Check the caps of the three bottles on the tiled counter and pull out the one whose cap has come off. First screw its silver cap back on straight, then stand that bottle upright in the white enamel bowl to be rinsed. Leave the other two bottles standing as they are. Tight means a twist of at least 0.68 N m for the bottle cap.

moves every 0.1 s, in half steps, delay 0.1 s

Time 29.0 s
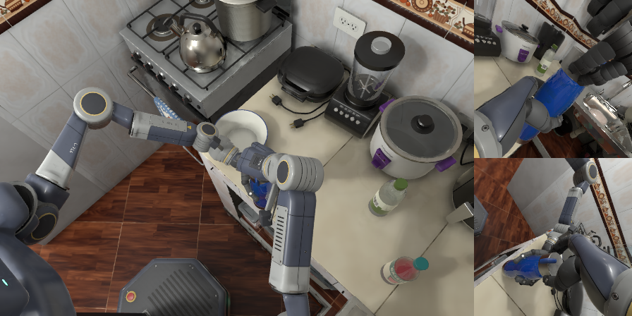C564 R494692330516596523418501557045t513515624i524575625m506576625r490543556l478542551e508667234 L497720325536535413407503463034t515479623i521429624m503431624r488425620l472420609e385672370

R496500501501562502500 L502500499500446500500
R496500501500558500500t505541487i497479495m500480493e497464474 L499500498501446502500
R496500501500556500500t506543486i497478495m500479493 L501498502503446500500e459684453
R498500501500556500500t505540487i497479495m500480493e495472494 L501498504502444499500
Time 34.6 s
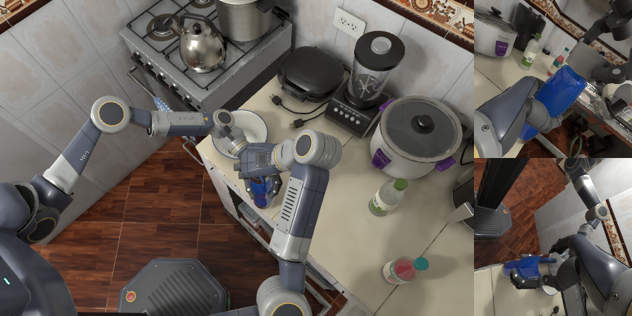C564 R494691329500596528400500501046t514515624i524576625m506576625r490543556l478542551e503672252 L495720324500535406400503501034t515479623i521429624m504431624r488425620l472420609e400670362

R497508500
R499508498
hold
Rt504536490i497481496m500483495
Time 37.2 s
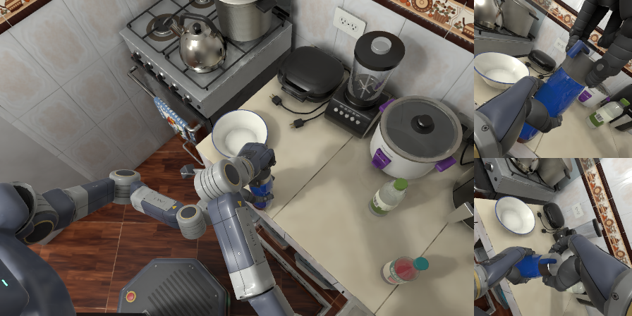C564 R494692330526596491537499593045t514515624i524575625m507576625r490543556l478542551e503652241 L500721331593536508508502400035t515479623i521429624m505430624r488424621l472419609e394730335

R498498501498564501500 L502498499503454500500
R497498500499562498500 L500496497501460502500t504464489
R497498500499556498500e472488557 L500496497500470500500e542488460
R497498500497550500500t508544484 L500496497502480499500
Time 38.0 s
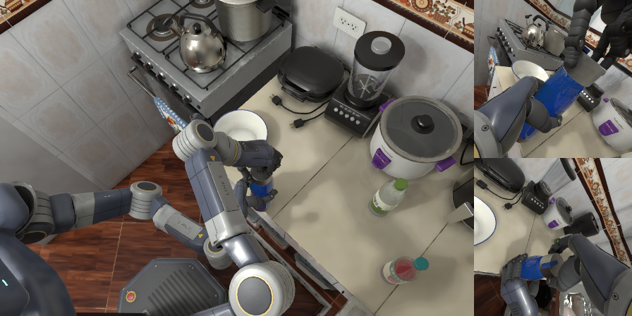C564 R495692331512596476592498540044t505516623i526574625m509577625r490543556l478542551e494648260 L499720332583536542545502411034t514479623i521428624m505431624r488424621l473419609e408726325

R495498497497520503500 L500500500502496499500t506464489m499514494
Rt523545484i495478494
hold
Rt524545483m497476492 L501498502
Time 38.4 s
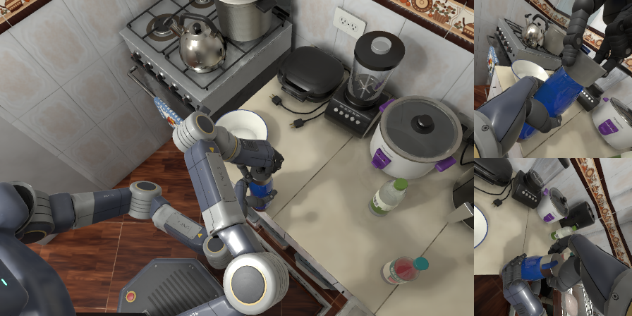C564 R495692331510596475595498531044t505516623i526574625m509577625r490543556l478542551e493647262 L499720332584535542544502410034t513479623i521429624m504431624r488425621l473419609e407726325

Rt517535491i496483496m497482494
Rt507513499i498494499m499494499 Lt508464489l499501500
Rt499499500i500501500m500501500
Rt500498500i500502500m501502500
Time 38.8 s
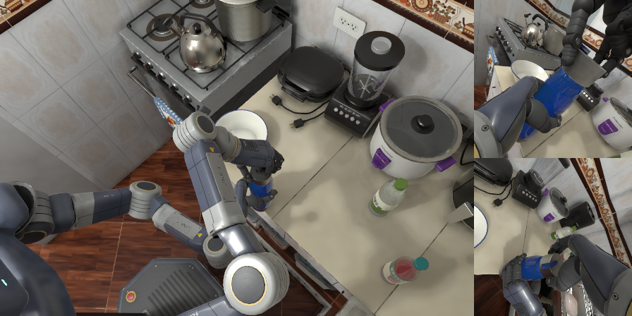C564 R495692331510596475595499531046t505515624i526574625m508578625r490543556l478542551e493647262 L499720332584535542544502410034t514479623i521429624m504431624r488425621l472419609e407726325

R497498497t500497500i500503500m501503500 L500498500
Rt500497499i500503500m501503500
Rt504490500i499511500m499511500r500498504l501498504 Lt505463488r500505499l501504500
Rt507485500i498521499m498517499r500499503l500499503
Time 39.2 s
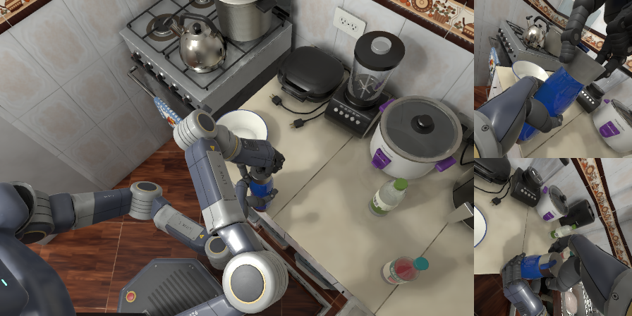C564 R495692331508596474596500529054t505511623i526579625m510582625r490543556l478542551e492647263 L499720332583535544546503411034t516479623i521429624m504432624r487426620l472420609e408726324

Rt507487501i497520499m497515500r500498507l501498506
Rt505494501i498508500m498506500r500499504l501500503
Rt503499500i499498500m499499500r500500504l501500503
Rt502501500r500500502l500500502 Lt503463489r501505499l500503500
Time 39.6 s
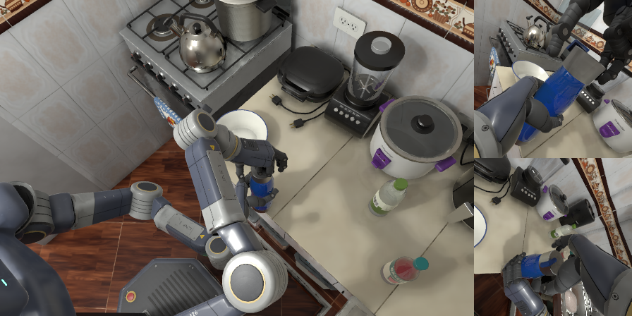C564 R495692330508596474596500529085t513498624i524598625m507597625r490541563l478540557e492647263 L499720332583535544546503411034t517479623i521429624m504432624r487426620l472421609e408726324

Ri500498500r500500502
Rr500500502
R497494500r500500502l501500501
R496472498r500499501
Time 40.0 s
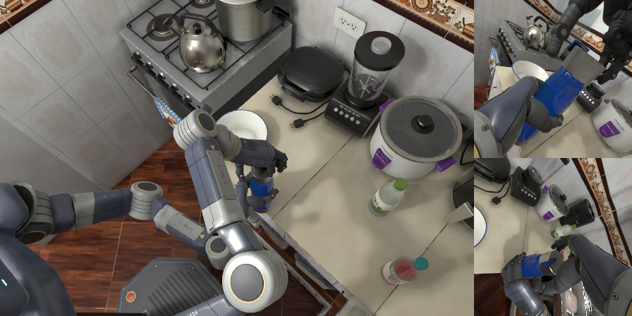C564 R495692331508596474596500529081t514499624i524595625m507595625r490541565l478539559e492647263 L500720332583535544546503411034t517479623i520429624m504432624r488427620l472422609e408726324

R498450494503502500500 Lt502463488
R504438476513506500500e512500480
R510438456523512499500e531516459 L497496503e497506497
R519458435533520502500e544520431 L492482522500504500500e481516502
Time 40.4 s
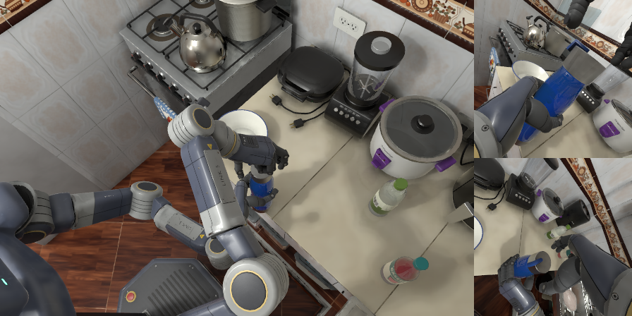C564 R496680326507598482597497524081t514499624i524595625m507595625r490540566l479539559e495647257 L499720333583535544546503411034t517479623i520429624m504432624r488427620l472422609e408726324

R526478422540524501500e549526408 L486466543500510500500e467520517
R531490418543524499500e547538400 L479454563500514500500e459514536
R532494419543524499500e540552400 L477448576499516498500e457508545
R535498420543524499500e530558398 L474448586499516498500t501463489m501513495e456506547
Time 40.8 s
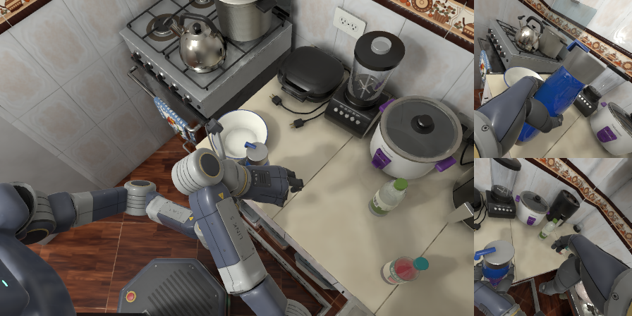C564 R503677309507599514600493504081t514499624i524595625m507595625r490540566l479539559e505655236 L496711345587535535537502407034t517479623i520429624m504432624r488427620l472422609e400730331

R538502420543524499500e518554390 L473452590502516499500e451504545
R537502418543524499500e505544380 L469460592502516499500e446506541
R535502420544524497500e488526368 L466472595500518497500e441508535
R535504420544524497500e469512360 L466488598499520498500e436510529
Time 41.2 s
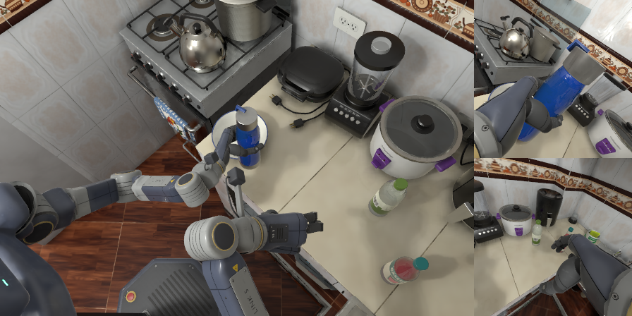C564 R512677293514588545598494483081t514499624i524595625m507595625r490540566l479539559e506664208 L490703366591534524524502403034t516479623i520429624m504432624r488426620l472421609e388731340

R532504422542524497500e459524371 L468500596499518498500e438508525
R527506432537522498500e461546402 L470510584500516497500e446506519
R523504445530516499500e467556434 L478516567500512500500
R513502471516510497500e483534467 L488512539500506500500
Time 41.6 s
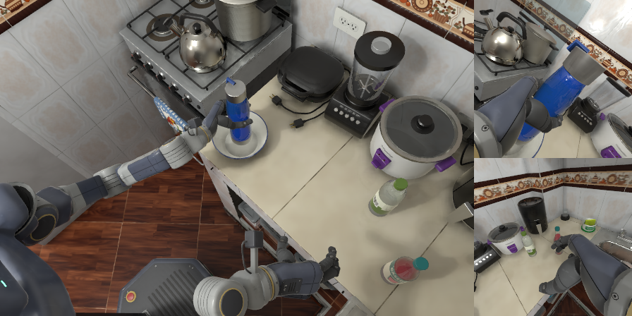C564 R519677279523572566594500467081t514499624i524595625m507595625r490540566l479539559e497673185 L485705384593534512512502401034t516479623i520429624m504432624r488426620l472421609e376732344

R502500490504504499500 L495502512
hold
L496498498500500500500
hold
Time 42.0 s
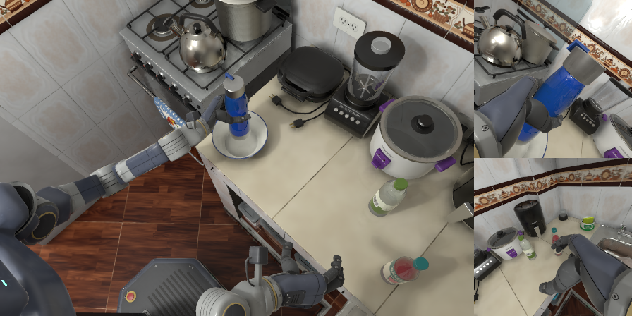C564 R520678277525570567594500465081t514499624i524595625m507595625r490540566l479539559e497674184 L484705385594533511511502401034t516479623i520429624m504432624r488426620l472421609e374732344

L497502500
L496524501
L491548502
L491558502502500499500
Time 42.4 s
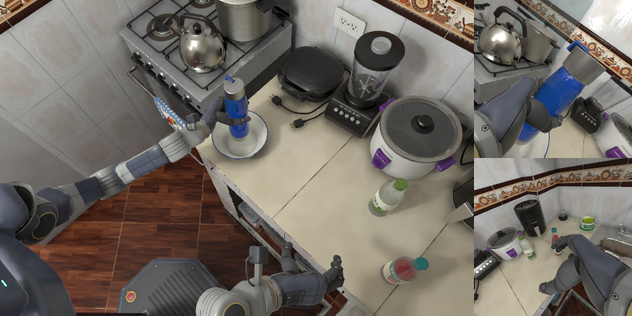C564 R520678277525570567594500465081t514499624i524595625m507595625r490540566l479539559e497674184 L484711386594533511511502401034t516479623i521429624m504432624r488426620l472421609e372735341

L496556501
L497546500
L497536500e491508489
L497526500
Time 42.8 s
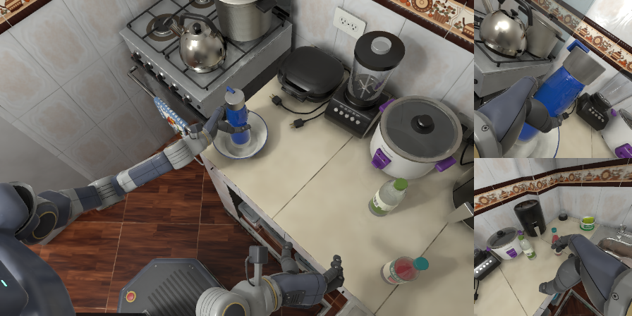C564 R520678277525570566594500465081t514499624i524595625m507595625r490540566l479539559e497674184 L483722386594533511511502401034t516479623i521429624m504432624r488426620l472421609e369739336

L496520498
R497498500 L496510498
hold
L500502500498500501500
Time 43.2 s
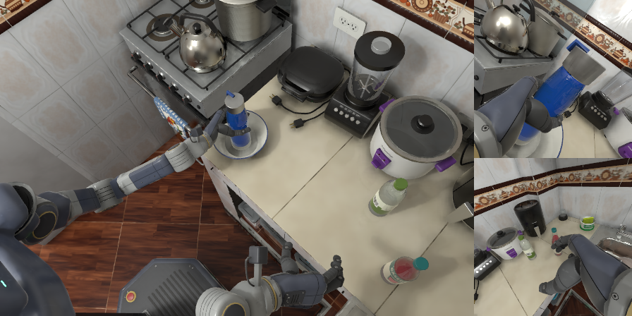C564 R520677277525570567594500465081t514499624i524595625m507595625r490540566l479539559e497674184 L483724386594532511511503401034t516479623i521429624m504432624r488426620l472421609e369740334

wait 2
Lt500472493i500514498m501509497r499503500l500502500
Lt500490499i500505500m500503499r500501500l500501500
Lt500501500i500499500m500499500r500499500l500499500
Lt500501500i500498500m500498500r501498500l500498500
Lt500501500i500497500m500497500r500497500l500497500
L497502500t500502500i500497500m500496500r500496500l500495500
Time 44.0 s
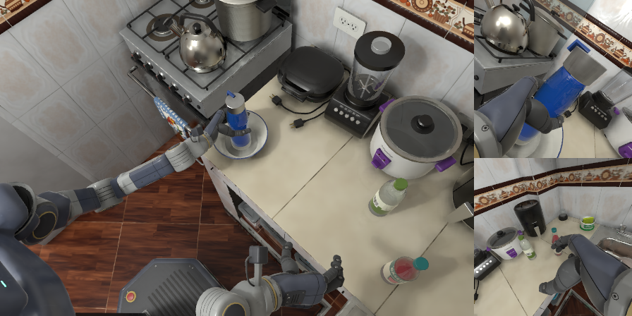C564 R520678277525570567594500465081t514499624i524595625m507595625r490540566l479539559e497674184 L483724386594533511511502401040t516483623i521426625m505430624r489424621l473420609e369740334

Lt499513501i500487501m500484501r500488501l500490500
Lt499524500i500476500m500478501r500482500l500486498
Lt499527499i500473499m500475501r499475501l500485495
Lt500518499i500484499m500479500l500487494
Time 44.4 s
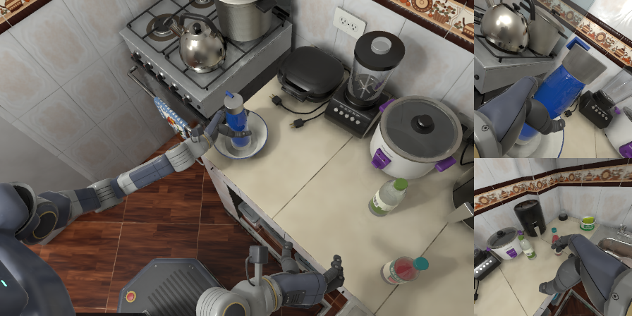C564 R520678278525570566594500465081t514499624i524595625m507595625r490540566l479539559e497674184 L483725386594533511511502401076t515500624i521407626m505411625r488409621l472406607e369740334

Lt500507499i500493499l500492496
Li500498500r500496499l499495497
Lm500498500l499498499
hold
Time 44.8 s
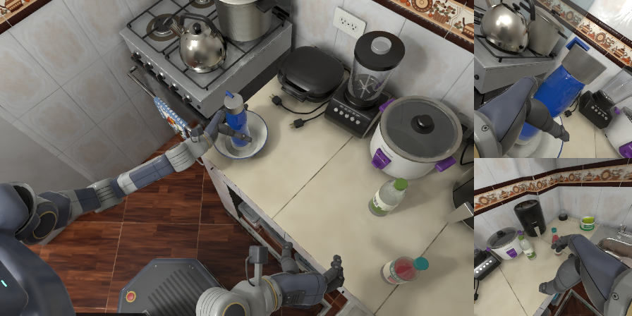C564 R520678277525570566594500465081t514499624i524595625m507595625r490540566l479539559e497674184 L483725386594533511511502401096t515512623i521395625m504395625r488394621l472397603e369740334

L497498500
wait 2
L497498500
hold
L494498499
L492496499
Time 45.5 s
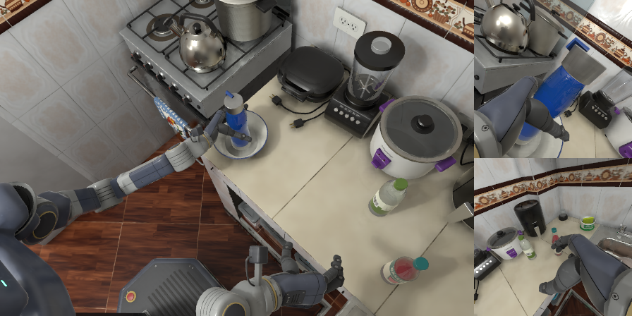C564 R520678277525570566594500465081t514499624i524595625m507595625r490540566l479539559e497674184 L483724386594533511511502401096t515512623i521396625m504394626r488393621l472396602e369740334

L479494496
L462490495
L442482493
L428478491
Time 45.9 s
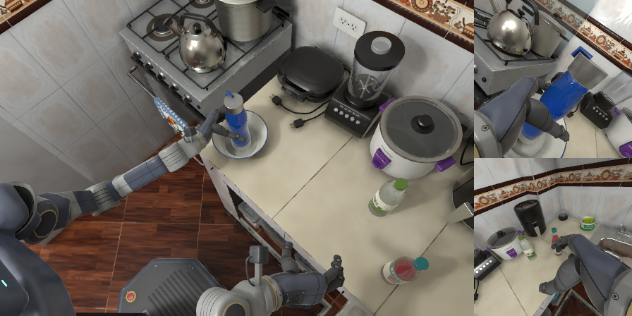C564 R520678278525570567594500465081t514499624i524595625m507595625r490540566l479539559e497674184 L475722385594533511511502401096t515512623i521396625m504394626r488393621l472396602e364742330

L421470492e458514467
L418462492e462512469
L417456490e469510471
L423454491e475508476
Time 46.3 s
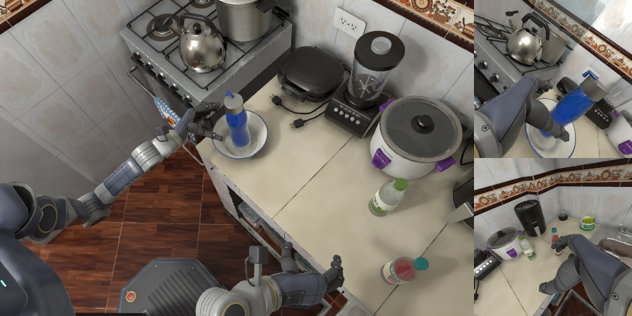C564 R520678277525570567594500465081t514499624i524595625m507595625r490540566l479539559e497674184 L457714383594533511511502401096t515512623i521396625m504394626r488393621l472396602e356745323

L434458492e482504484
L445466493e486502489
L469480497e492500496
Le498500501
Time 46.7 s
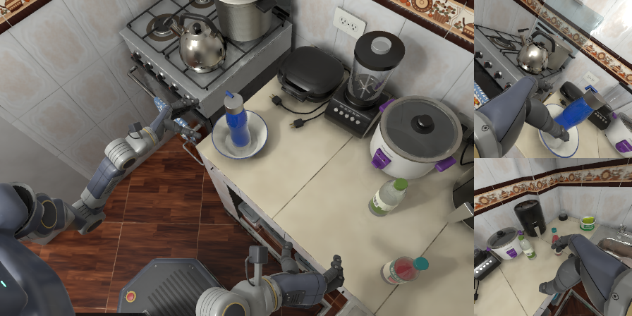C564 R520677277525570567594500465081t514499624i524595625m507595625r490540566l479539559e497674184 L446707381594533511511502401096t515512623i521396625m504394626r488393621l472396602e353746320

hold
L497500500
hold
hold
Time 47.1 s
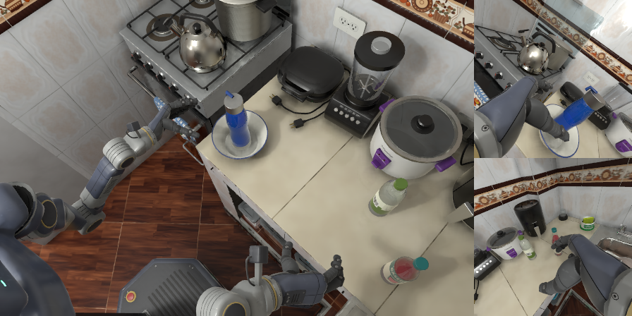C564 R520678278525570566594500465081t514499624i524595625m507595625r490540566l479539559e497674184 L446707382594533511511502401096t515512623i521396625m504394626r488393621l472396602e353746319

hold
hold
hold
hold
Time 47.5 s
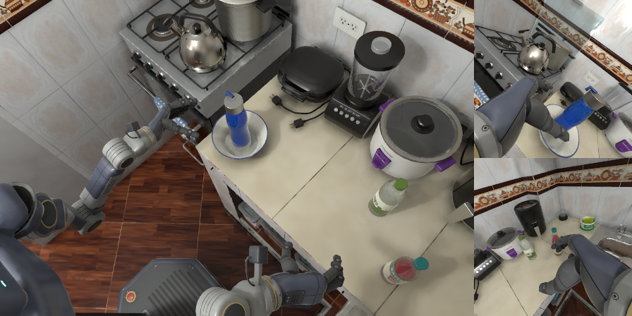C564 R520678278525570566594500465081t514499624i524595625m507595625r490540566l479539559e497674184 L446707382594533511511502401096t515512623i521396625m504394626r488393621l472396602e353746319

hold
hold
hold
hold
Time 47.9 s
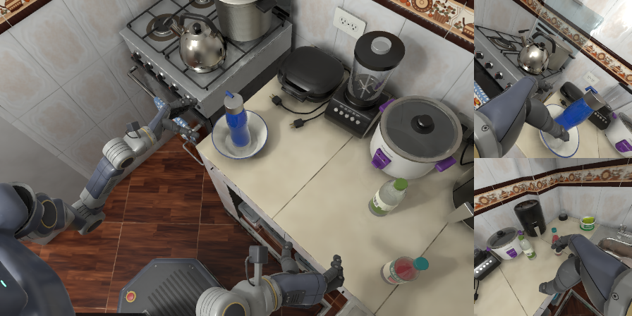C564 R520678278525570566594500465081t514499624i524595625m507595625r490540566l479539559e497674184 L446707382594533511511502401096t515512623i521396625m504394626r488393621l472396602e353746319

done
